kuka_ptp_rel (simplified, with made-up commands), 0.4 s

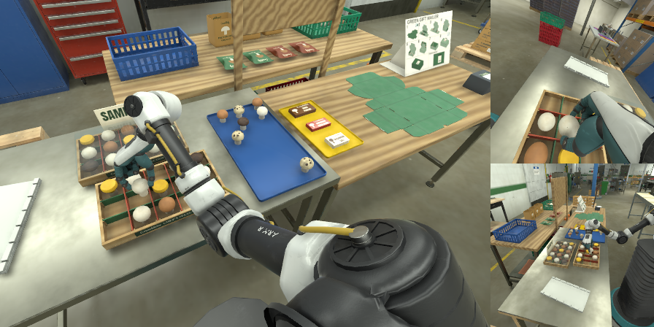R joints 43 3 82 44 -110 -36, 546 -127 956, -23 13 -97, 50 87 0, 25, tips 15 19 125, 15 73 126, 7 44 67, -10 41 59, -22 41 53. Torso joints 369. Base. Head -43 46. Camera 63 -58 1471, 49 -47 -73, -68 -73 2

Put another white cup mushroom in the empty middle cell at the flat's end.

PTP_REL {A1 6.50, A2 -8.08, A3 -12.86, A4 -7.94, A5 6.82, A6 -1.61}
GRIP(10.0)
